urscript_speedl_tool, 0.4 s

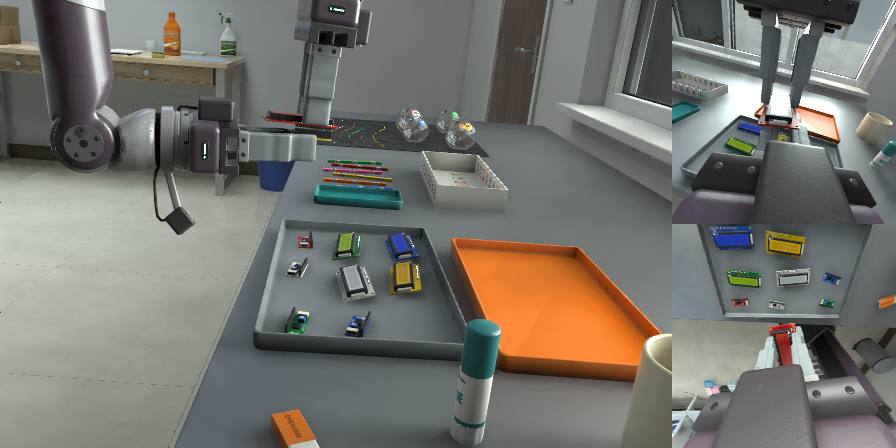R -18 104 694, -8 100 -4, 22 -3 -97, 23. L -28 140 682, 98 2 22, 22 -1 -98, 18. Camera 1105, 2 32 95, 100 -7 0

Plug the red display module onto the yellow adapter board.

speedl(in_tool([-0.002, 0.002, -0.025, -0.02, 0.06, 0.01]), a=5) # right
rq_move(255) # right
speedl(in_tool([0.001, 0.000, 0.002, 0.00, 0.00, 0.00]), a=5) # left
rq_move(255) # left
